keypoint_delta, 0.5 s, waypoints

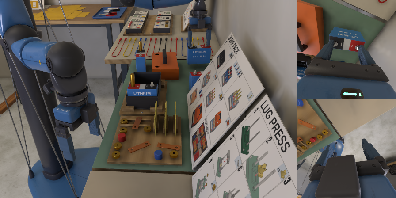R -184 437 538, 0 100 0, -42 0 -91, 94. L 225 448 1268, 1 99 -10, 100 0 4, 77. Base. Camera 570, -2 51 86, 100 4 0

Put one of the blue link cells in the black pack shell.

R498500499501499501501500501 L447451405488501499511501501 B500500500
